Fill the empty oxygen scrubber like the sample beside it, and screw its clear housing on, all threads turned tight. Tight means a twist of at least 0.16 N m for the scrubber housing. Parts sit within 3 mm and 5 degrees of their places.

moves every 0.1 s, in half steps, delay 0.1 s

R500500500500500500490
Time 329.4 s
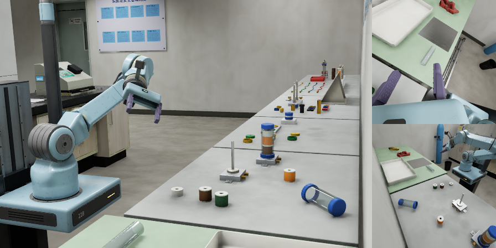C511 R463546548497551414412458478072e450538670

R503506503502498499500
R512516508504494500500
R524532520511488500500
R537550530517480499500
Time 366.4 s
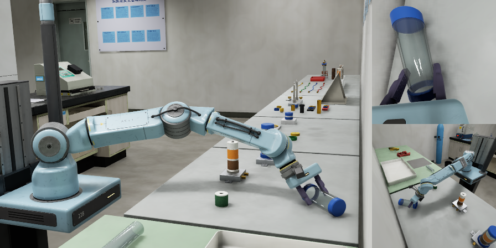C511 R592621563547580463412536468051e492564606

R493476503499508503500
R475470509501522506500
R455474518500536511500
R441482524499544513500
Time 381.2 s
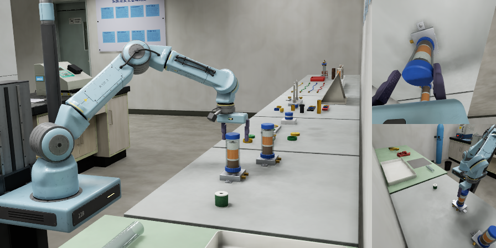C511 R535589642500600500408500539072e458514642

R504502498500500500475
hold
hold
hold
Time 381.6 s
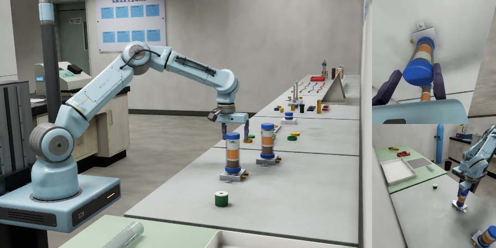C511 R535589642500600500408500540065e458515642

hold
hold
hold
R504502498500500500494
hold
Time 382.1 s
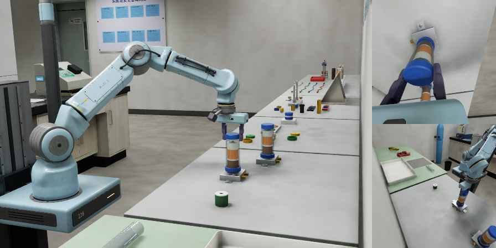C511 R535589642500600500408500540051e458515642

hold
hold
hold
R505500502500516500500e500510515
R507502506500536500500
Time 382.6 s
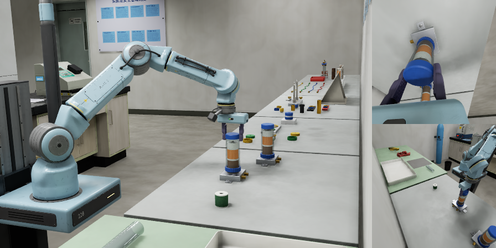C511 R535589642500600500409500541050e458515642

R511502510500564500500
R516502512498590501500
R521502513498606501500
R524502509498608501500
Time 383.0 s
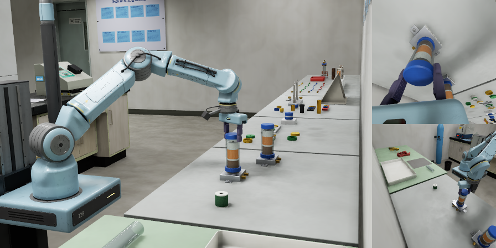C511 R538589645500600500451500587050e459522650

R527502506498610501500e520546520
R527502501498610501500
R527502497498610501500
R525502491498610501500
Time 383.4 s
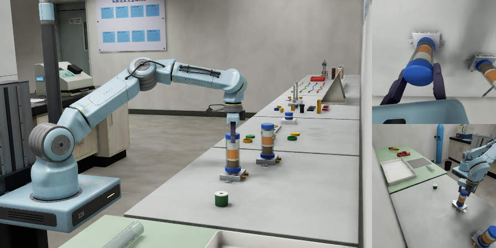C511 R543589645500600501531500595050e463532654

R523502488498610501500
R520502485498608501500
R518502481498608501500
R513502479498610501500
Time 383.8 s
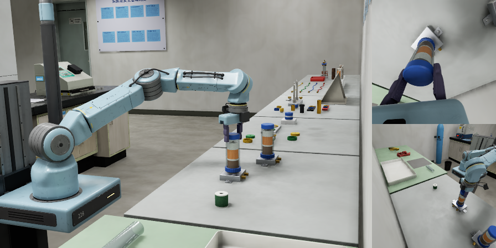C511 R547589642500600501591500542051e467541655

R510502478496610502500
R506502478496612502500
R501502478498612501500
R497502479500610500500
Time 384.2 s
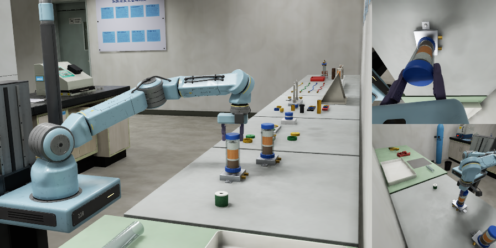C511 R547589637500600500593500463051e469549657

R492500482498612501500
R491500484498612501500
R488502488500614500500
R486502493500614500500
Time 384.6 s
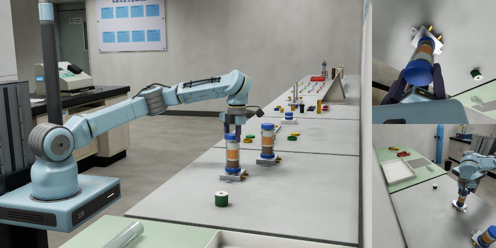C511 R543589634499600500546500411051e469555659

R485502496500612500500
R487500499498606501500e495534513
R492500501498582501500e493514510
R498500501497554499500e492498508
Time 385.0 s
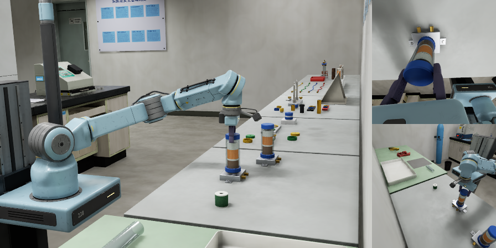C511 R538589634499600501467500406050e468563664

R504500498497528499500
hold
R507500497500506500500
hold
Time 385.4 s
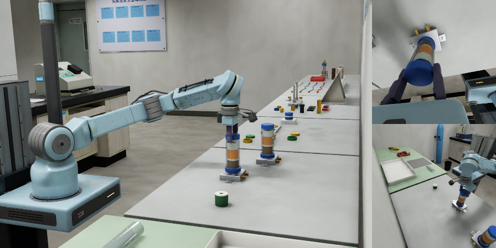C511 R538589634500600500457500410050e467562664

R507500497500504500516
hold
hold
hold
R502500499500500500500
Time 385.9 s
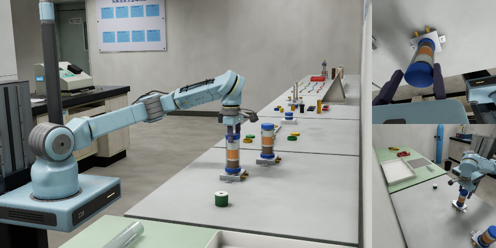C511 R539589633500600500456500410066e467562664

R501500493500486500500e497480497
R503500488499468498500
R512500488499438498500
R524500494500410500500
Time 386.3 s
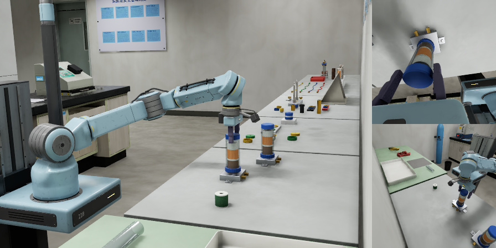C511 R539589632500600500466500406066e467559663

R530500500502396499500
R529498507502392499500
R528500514500390500500
R524500520500390500500
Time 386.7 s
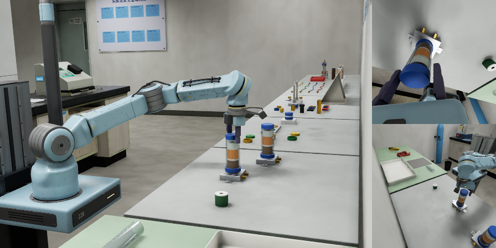C511 R546589632500600500548500412066e469549656

R519500522502390499500
R516498526502390499500
R510500528502392499500
R502500530500392500500
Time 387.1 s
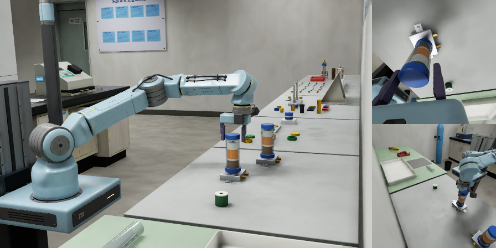C511 R549589637500600500594500466066e470544653

R496498530499392498500
R490498531501390497500
R484500529502390499500e483460496
R479500522500392500500e481456495
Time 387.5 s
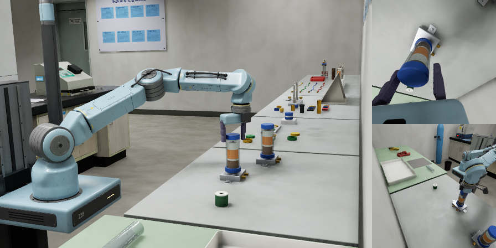C511 R548589644500600500583500556066e467536652

R477500517500392500500
R472500515500392500500
R470500507500392500500
R470498500502392499500
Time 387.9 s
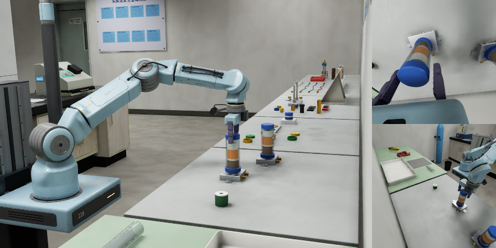C511 R544590647500600500526500597066e463529651

R470498496502390499500e478448475
R471500489499390498500e481448467
R475500483499394498500
R480498480500402500500
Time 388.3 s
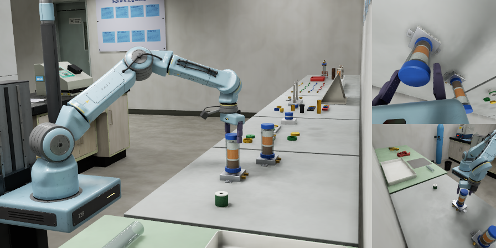C511 R537590646500600500438500578066e458516644

R494498481500426500500
R504500483500452500481e505498491
R507502490500478500500e503506503
hold
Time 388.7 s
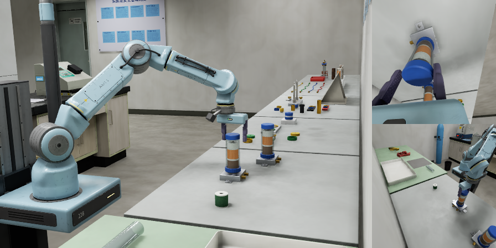C511 R535589642500600500408500540062e458514641

hold
R504500498500502500494
hold
hold
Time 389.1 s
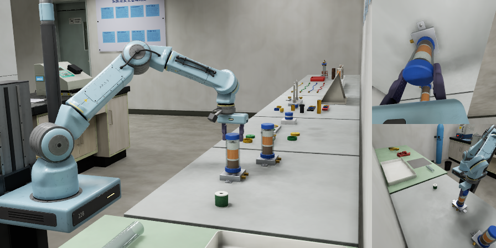C511 R535589642500600500408500539051e458514641

hold
R504500500500518500500e499512518
R506500504500538500500
R510500509500566500500
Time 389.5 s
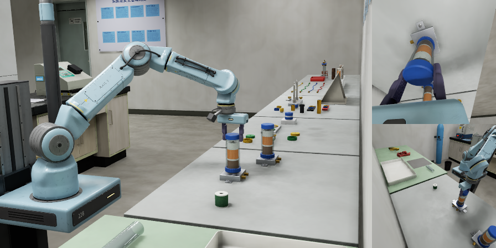C511 R536589643500600500411500546051e458515643

R516502512500592500500
R521502513498608501500e513540529
R524502509499612503500
R524502505498612501500
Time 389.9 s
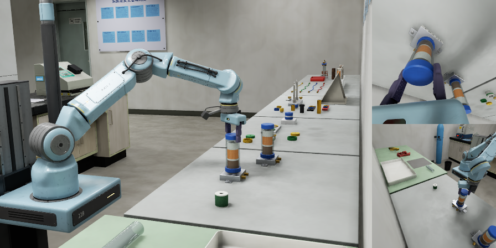C511 R540589645500600500470500595051e460524650

R524502500498612501500
R524502496498612501500
R525502491498612501500
R521502488498612501500
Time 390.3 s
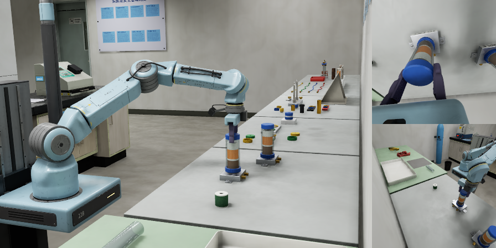C511 R545589645500600501549499587051e464534654

R520502485498612501500
R516502482498610501500
R513502479498612501500
R508502479499612503500e513532501
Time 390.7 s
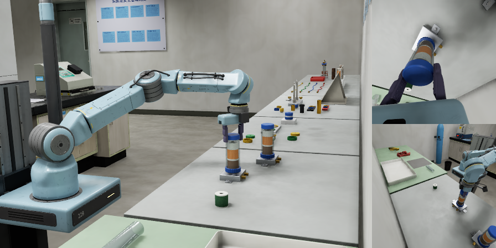C511 R547589640500600500597500523051e468543655

R504502479499612503500
R500502480498612501500
R496500482498612501500
R493500484500614500500
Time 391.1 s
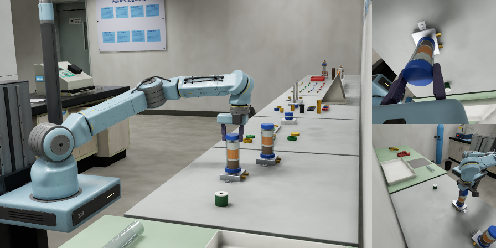C511 R546590636500600500589500454051e469547657

R489500485500614500500
R488500488500614500500
R486500493500612500500
R485500496498612501500
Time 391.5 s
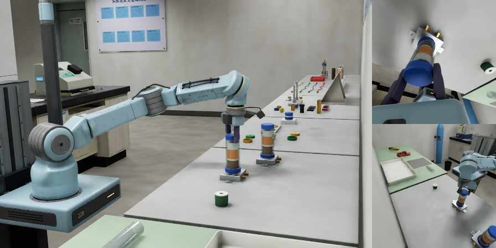C511 R542590633500600500518500402051e468558661

R487500499498606501500
R492500501500582500500e497522508
R496500502499558498500e496498506
R503500501499530498500
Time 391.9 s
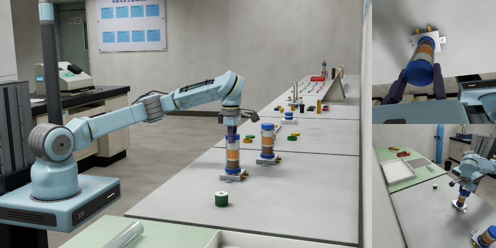C511 R538590634500600500461500408050e467562664

hold
R507500497500506500500
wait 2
R507500497500504500516
hold
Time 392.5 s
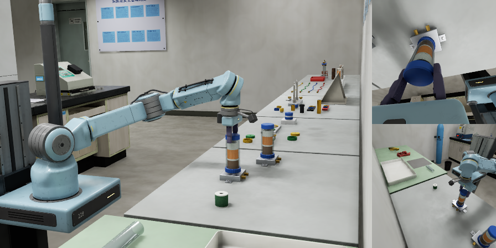C511 R538590634500600501457500410050e467561664

hold
R501500502
R500500500499500498500
R501500493500486500500e497484499
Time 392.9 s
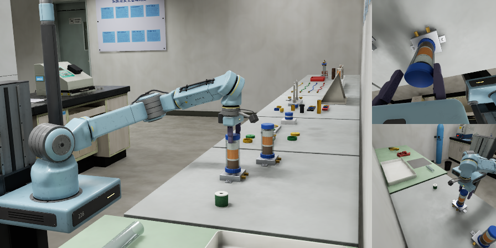C511 R539590633500600500456500410066e467562664

R503500488500468500500
R514500487500438500500
R524502494500410500500
R529498500502396499500
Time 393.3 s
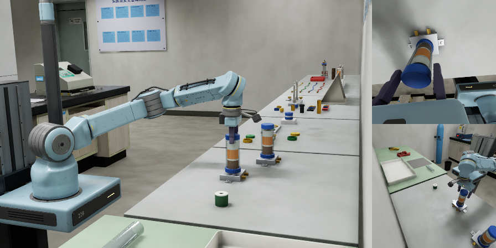C511 R540590631500600500480500402066e467557662

R527498508501394497500
R528500514501392497500
R524500520500390500500
R520498522500390500500
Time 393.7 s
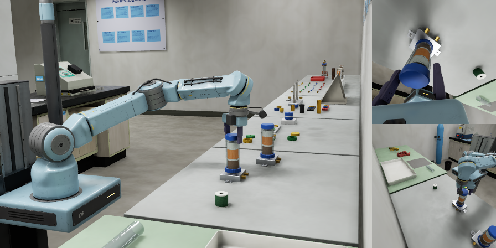C511 R547590633500600500565500424066e470547655

R514498527502390499500
R508500529502392499500
R503500531500390500500
R497500532500390500500e489466490
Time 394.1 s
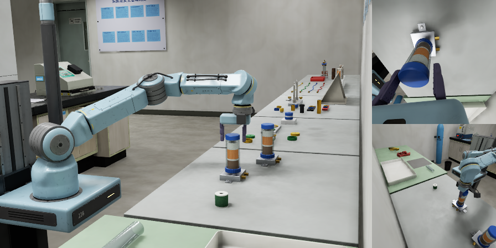C511 R550590639500600500600500497066e470541652

R490500531502392499500
R485498526502392499500
R480500524500390500500
R475500518500390500500
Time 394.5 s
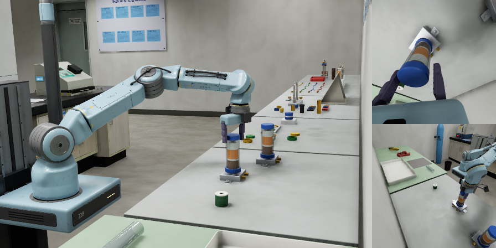C511 R547590645500600500570500571066e466534651

R471498513502390499500
R470498507502390499500e475450487
R470500502499392498500e476448480
R470500496499392498500
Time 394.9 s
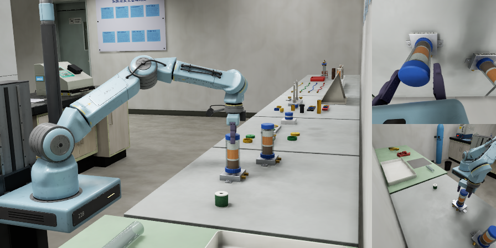C511 R542590647500600500505500600066e462526650

R471498489502390499500
R475498483502394499500
R480500480500400500500
R492500482500424500500
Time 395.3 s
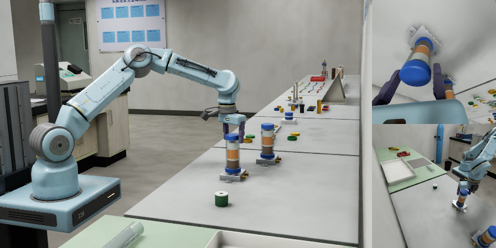C511 R536590645500600500424500565066e458514642

R504500485500454500480e506496489
R506500489500478500500e504504500
hold
hold
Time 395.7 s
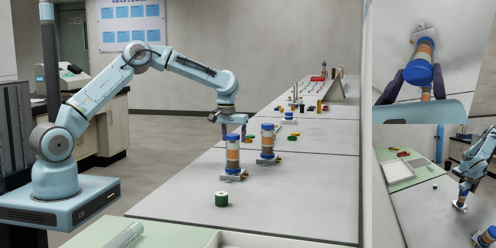C511 R535590642500600500408500539053e458514640

R504500498
hold
R504500498500502500494
hold
hold
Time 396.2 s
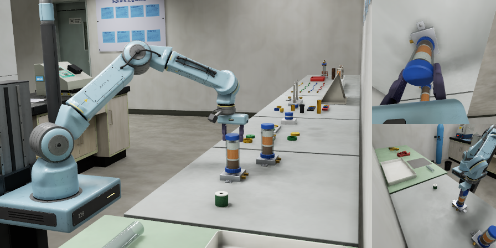C511 R535590642500600500408500539050e458514641

hold
hold
R504500500500518500500e499512518
R506500504500538500500
R511500510498568501500
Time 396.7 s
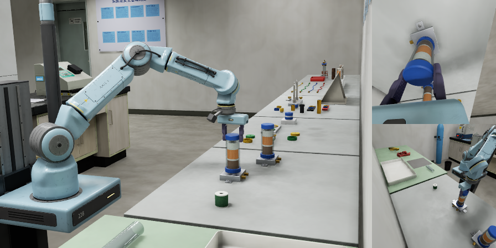C511 R536590643500600500413500550050e458516644

R516500512498592501500e507532530
R520500511498606501500e510538528
R524502509498610501500e515544528
R524502505498612501500e518546525
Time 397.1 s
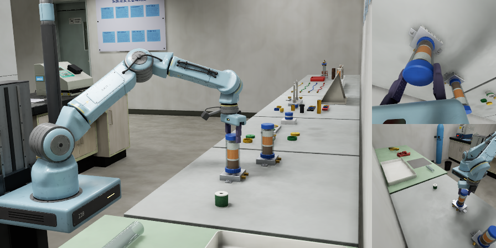C511 R539590645500600500459500591050e459521648

R526502499498614501500
R524502496498612501500
R525502491498612501500
R523502488498612501500
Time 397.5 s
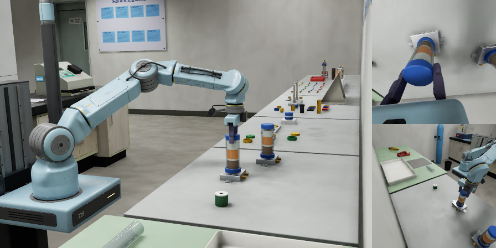C511 R545590644500600501550500587050e464533653

R520502485498610501500
R516500482498610501500
R513500479498612501500
R508500479496610502500
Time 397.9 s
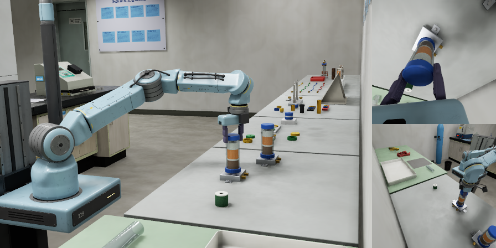C511 R547590641500600501594500533051e467540654

R504500479496612502500
R500500480498612501500
R496500482500612500500
R493500484501612502500
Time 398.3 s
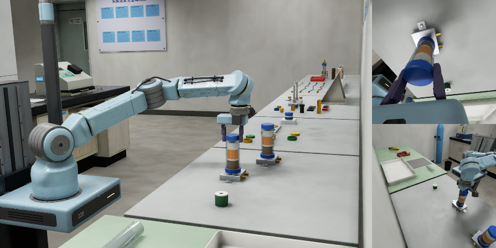C511 R546590635500600500584500446051e469550658

R492500486501614502500
R489500490500614500500
R486500493500614500500
R486500498498612501500
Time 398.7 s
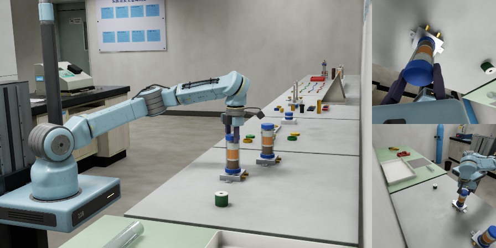C511 R542590633500600500528500404051e468556660

R487500501498606501500e497534512
R492500501497582499500e494514511
R498500501499556498500e494498507
R504500500499530498500
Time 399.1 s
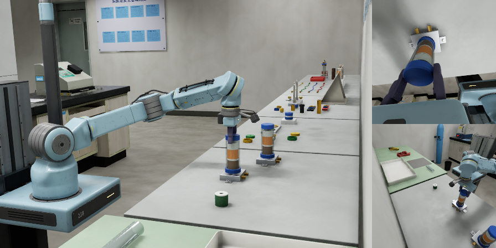C511 R538590634500600500464500407050e467562664

hold
hold
R509500496500506500516
hold
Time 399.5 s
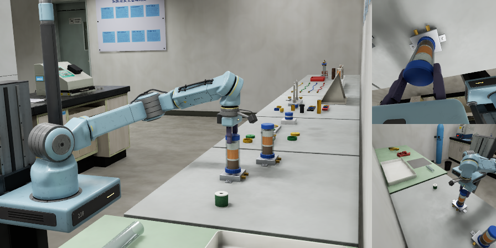C511 R538590634500600500458500409050e466561665

hold
hold
R498500501499500498500
R496500495500488500500e493482503
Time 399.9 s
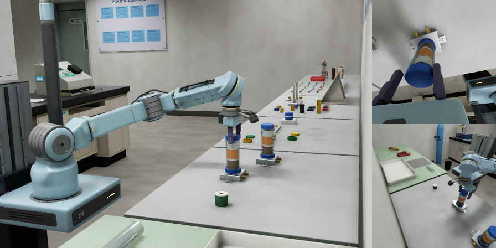C511 R539590633500600500456500410066e467561664

R496500491500468500500
R509498490500438500500
R522500495500412500500
R529500500500396500500
